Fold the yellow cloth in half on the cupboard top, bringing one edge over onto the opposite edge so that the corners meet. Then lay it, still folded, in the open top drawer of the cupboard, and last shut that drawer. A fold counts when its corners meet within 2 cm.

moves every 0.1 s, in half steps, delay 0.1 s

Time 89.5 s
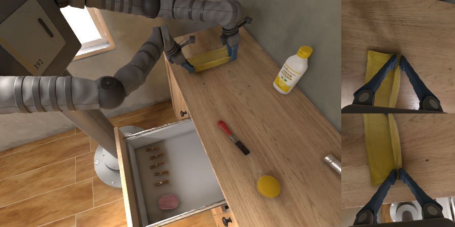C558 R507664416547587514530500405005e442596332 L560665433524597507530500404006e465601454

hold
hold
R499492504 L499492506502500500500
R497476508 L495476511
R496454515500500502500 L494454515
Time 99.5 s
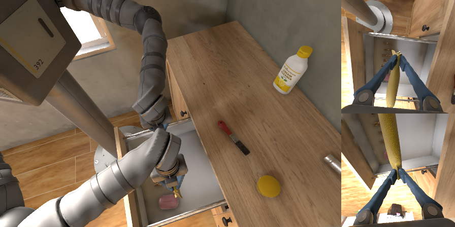C558 R485665277503599485596501527004e410598246 L470665330494598517596501527005e466592401

R505640493 L493642491
R502638498 L497640496
R513630504499498494500 L511632505499500494500
R530618510501498492500 L530620512501500492500
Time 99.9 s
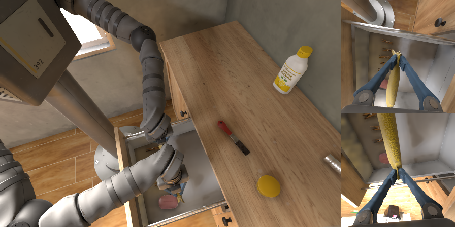C558 R486687276504599484596500529004e408608251 L470687328494598518596500530005e459605397

R553600519504498485500 L553602521502500486500
R572584524505500479500 L572586526503500481500
R581570527506500475500 L581574529505502475500
R585562528508500471500 L585566530508502471500
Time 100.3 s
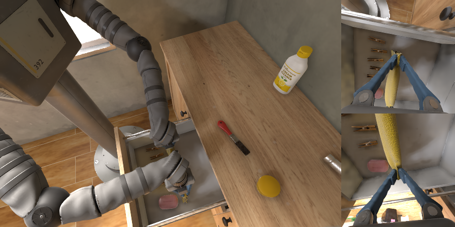C558 R497703279514598487595491530004e412615260 L480703332504598520595491530005e454610394

R583554529509500466500 L583558529510502468500
R581548527509500464500 L581550527509500466500
R574538524509500466500 L576542525508502469500
R568530523510500470500 L568534525508502473500
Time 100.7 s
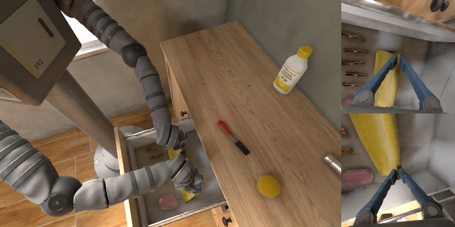C558 R507710282528596491593476529004e414619267 L491710335517596524593476529004e449612388

R555524518507500477500 L555526520507502477500
R543518516505500481500 L541520516506502483500
L526512510
L515506506501500494500
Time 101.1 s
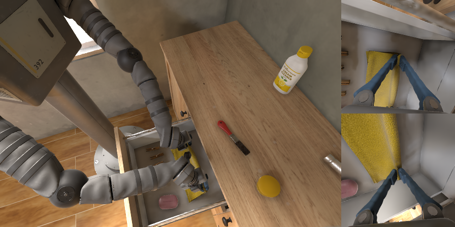C558 R515714285538592494589465529004e415621271 L499714338527592527590466527004e445613384

hold
hold
R502500500 L500500502502500498500
hold
hold
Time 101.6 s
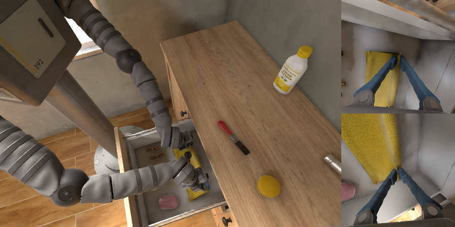C558 R515714285539592494589464528004e415621271 L499714338528592527589465528004e445613384

L500500500
hold
hold
R500498500500502500530 L500498500500500500530
R500496500 L500496500
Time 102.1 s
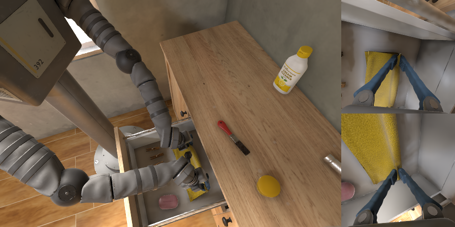C558 R515714285539592494589464528004e415621271 L499714338528592527589464527004e445613383

R500492500 L500492500
R500488500 L502488500
R500480500 L500480500
R500472500 L500472500
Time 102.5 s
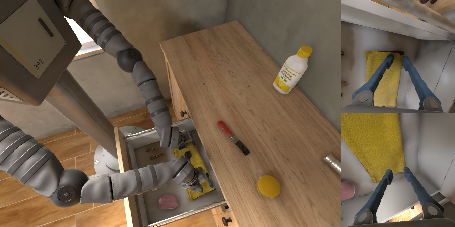C558 R515712285539592493589464528034e415621270 L499712337528592527589464528035e446613385

R496464501 L496464501
R487460496500500502500 L487460496498500502500
R460460488500498514500 L460460488492502513500e539484545
R434464479500498526500 L436464479485502524500
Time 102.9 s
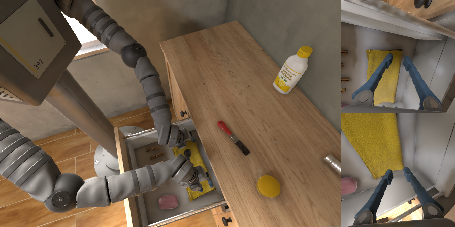C558 R512705284536593493590467528034e413619266 L496705336526593525590467528035e451611391

R424470477501498532500 L426470478484504529500
R430478480500500530500 L430478480484502527500
R454488486499500522500 L454486486488502518500
hold
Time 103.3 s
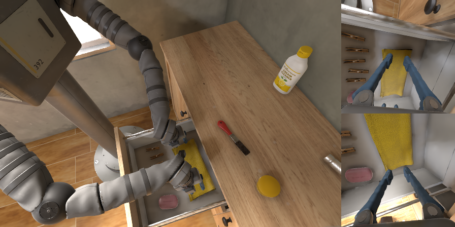C558 R503702281523597494594480528034e411616260 L487702334515597517594480528035e456610398

hold
hold
hold
hold
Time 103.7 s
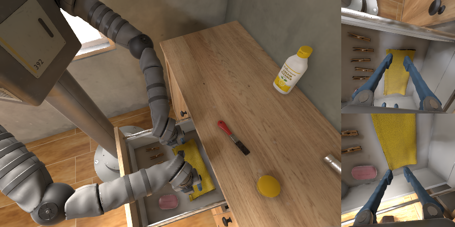C558 R502702281520598493594482528034e412616261 L486702334513598516594483528035e456610399

R492478501504500497496 L500478498498500502500
R486454502507498493486 L500450498496500503500
R476420501510498488500 L500412500494500503500
R468394505514496486477 L500384500492500503500
R462376505518496485500 L500364500490500503500
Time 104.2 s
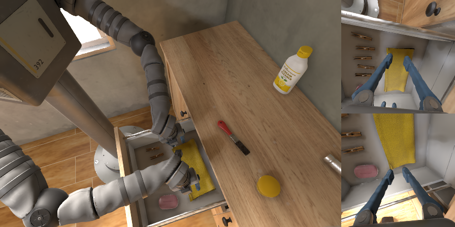C558 R499694281525597497593477528014e406613253 L485694333512598514594484529035e461606404

R456368504518496483489 L500356500488500504500
R448372501520496483500 L495354509489502506500
R437382499520494483500 L493358519489502506517
R414402492516496486500 L485376536489502506500
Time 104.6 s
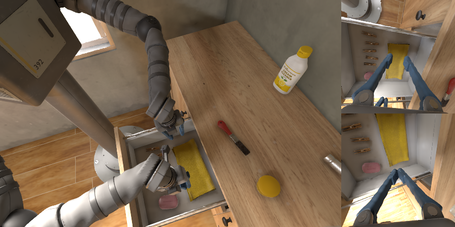C558 R491672282535593508589464527000e393605240 L485668334511599506595488529035e468596413

R393424485512496486500 L479400551489500506533
R374452478508498489500 L471424565489500506500
R363474471507498491500 L468442573491500505531
R358490470505500491500 L465454580491500505500
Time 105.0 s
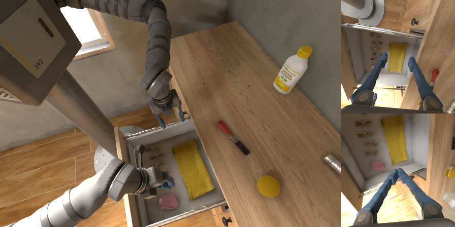C558 R476662279541590512586457527000e373596229 L482655341509600500595491529073e472589427

R356496468503500492500 L464458584491500505518
R356498468503500492500 L464460586489500506500
R356498468503498493500 L464460584489500508518
R358500468505498493500 L465464580489502508500
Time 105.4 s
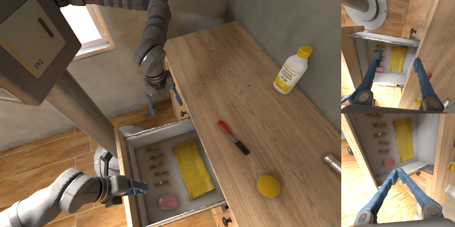C558 R453661274546588513584452525000e352579223 L477648355507600494595495530106e472586444

R360506470505498493500 L466466576491502505508
R381536475503500493500 L469470567493502505500
R406572481503498495500 L474474558495500505500
R446608492 L483482539
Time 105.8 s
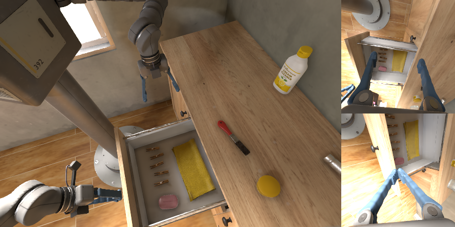C558 R432664269550585515582448525000e341561223 L471643366505599488596499529124e469584459

R484624498
R530604514
R570570524
R600534532
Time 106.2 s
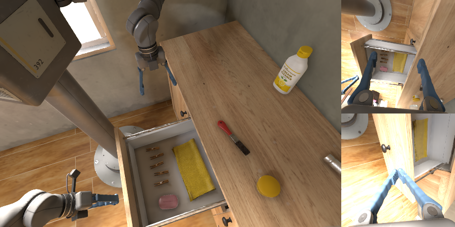C558 R432682270550585517581447525000e345575223 L470641370503599487596501529124e468583462

R612512534
R625504539e575588516
R627502540e584582520
R627500540500500498500
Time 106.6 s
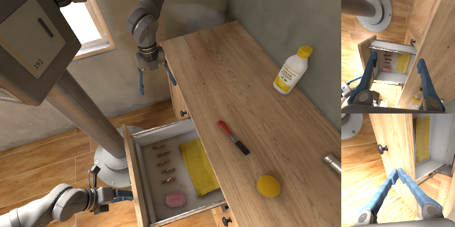C558 R447684274550585516581448525000e355589225 L470641370503599487596501529124e469583462

R627498540
R629498542501500496500
R631496542501500494500
R636496543503500492500
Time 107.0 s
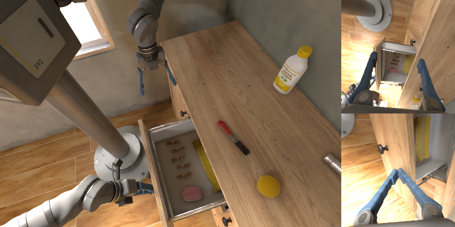C558 R466684280550585516581447525000e369599230 L470641370503599487596501529124e469583462

R638496545503500490500
R638494545504500487500
R637494543504500485500
R629494540504500487500
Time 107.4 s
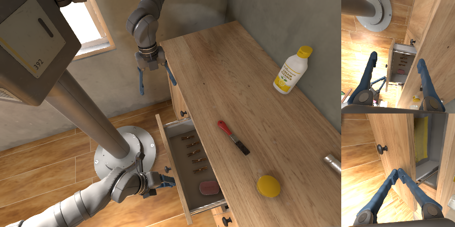C558 R486685286554582517579443524000e383608237 L470641370503599487596501529124e469583462

R619494538503500490500
R604492534
R589492528501500494500
R572492522
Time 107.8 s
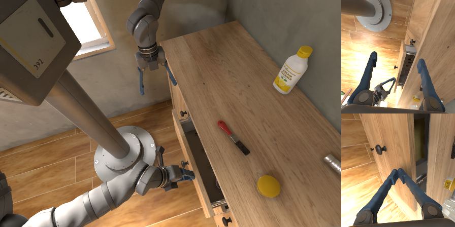C558 R504685292557580518576440523000e395612245 L470641370503599487596501529124e469583462

R555492518
R536492513
hold
R513492504
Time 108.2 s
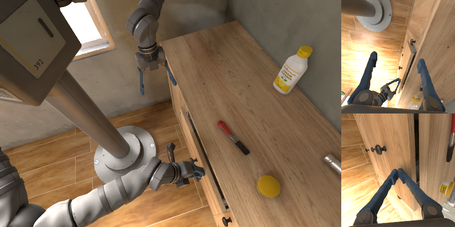C558 R511685294558579518576439523000e400612248 L470641370503599487596501529124e469583462

hold
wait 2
R513492504
R519492505
R523492507
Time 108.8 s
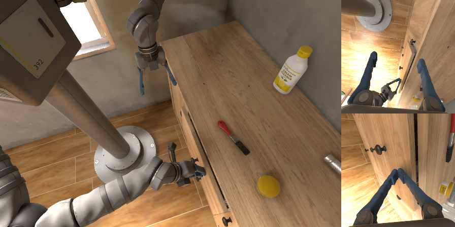C558 R512685294558579518576439523000e400613248 L470641370503599487596501529124e469583462

R523492509
R523492507
R523492507
R523492509
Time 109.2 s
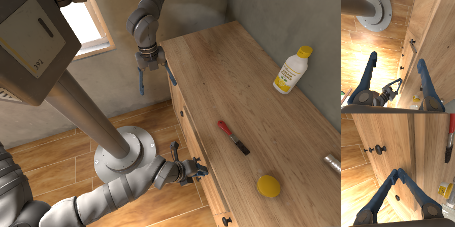C558 R514685295558579518576439523000e402613250 L470641370503599487596501529124e469583462

R523492509
R523492507
R523492507
R523492507
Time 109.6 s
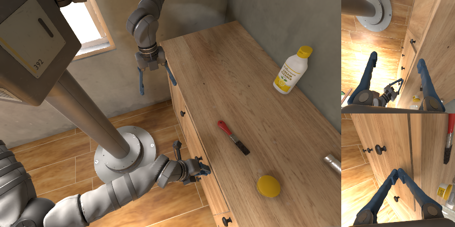C558 R517685296558579518576439523000e404613252 L470641370503599487596501529124e469583462

R523492507
R523492507
R523492507
R523492507
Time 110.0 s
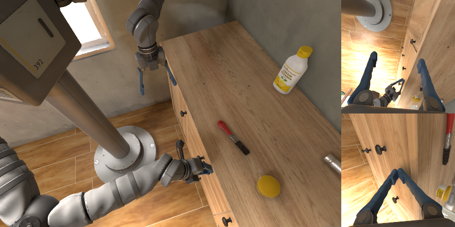C558 R519685297558579518576439523000e406613253 L470641370503599487596501529124e469583462

R523492507
R523492507
R525492508
R502502500500500500500
hold
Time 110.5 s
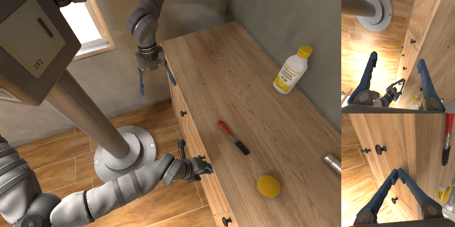C558 R520685297558580518576439523000e407613254 L470641370503599487596501529124e469583462

hold
L500500500
R502502502
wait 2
R492500497
R477496493500500500510
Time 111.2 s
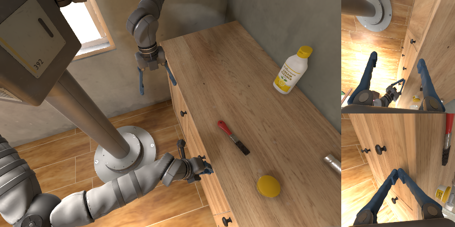C558 R520685297558579518576439523000e407613254 L470641370503599487596501529124e469583462

R454490486500500500508
R434484479500500500540
R432480477
R436480479500500502540
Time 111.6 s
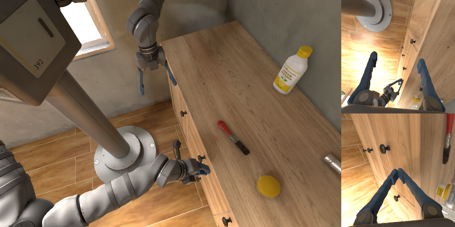C558 R511683294558579518576439523011e400612248 L470641370503599487596501529124e469583462

R443476482500500500540
R443474482500500500540
R441474480500498500540
R441472482500498502540
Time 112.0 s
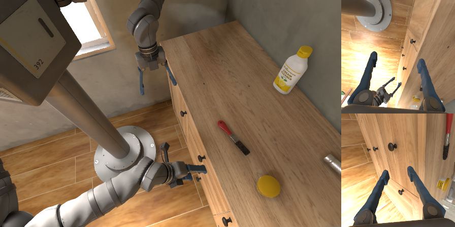C558 R503679292558579518576439523081e392609241 L470641370503599487596501529124e468583462

R447474483500498502533
R456478488
R471486492
hold
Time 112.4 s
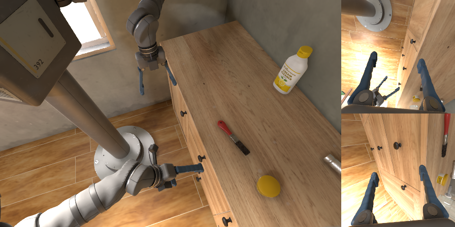C558 R495675289558580518576439524124e386605237 L470641370503599487596501529124e468583462

hold
hold
hold
hold
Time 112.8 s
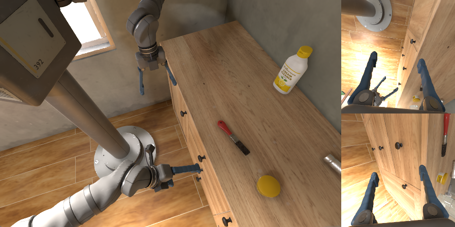C558 R494675289558580518576440524124e385605236 L470641370503599487596501529124e469583462

hold
hold
hold
hold
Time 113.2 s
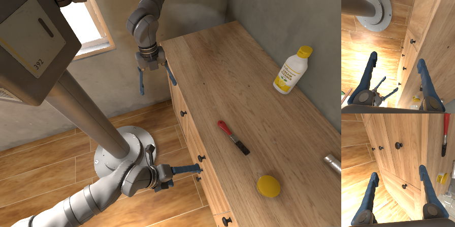C558 R494675289557580518576440524124e385605236 L470641370503599487596501529124e469583462

hold
hold
hold
hold
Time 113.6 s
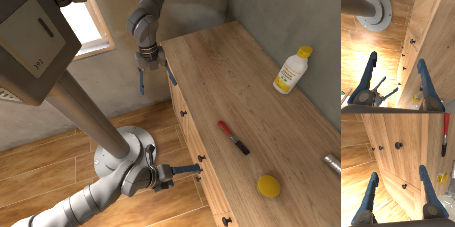C558 R494675289557580518576440524124e385605236 L470641370503599487596501529124e469583462

done
